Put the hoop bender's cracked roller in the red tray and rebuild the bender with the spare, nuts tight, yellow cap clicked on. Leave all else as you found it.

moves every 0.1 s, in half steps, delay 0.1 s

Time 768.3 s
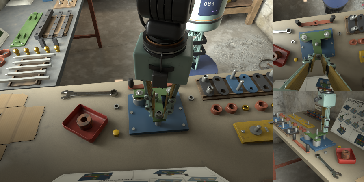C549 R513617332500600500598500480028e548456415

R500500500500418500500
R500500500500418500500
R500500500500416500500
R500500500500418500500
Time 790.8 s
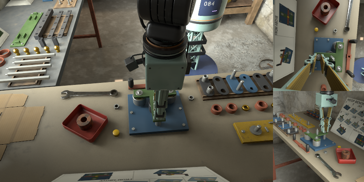C549 R513618332500600501511499599018e548457414

R502500499500582500500
R502500499500582500500
R502500499500582500500
R502500499498580501500
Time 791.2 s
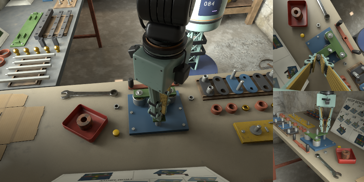C549 R513618332500600501566499575018e548457414

R501500497500582500500
R501500497500582500500
R501500497500582500500
R501500497498582501500
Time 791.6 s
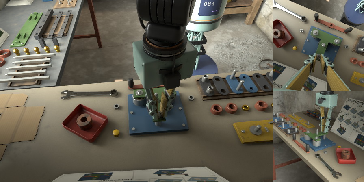C549 R513618332500600501597500523018e548457414

R501500497498572501510
R501500497498542501500
R500500500500516500500
R500500500
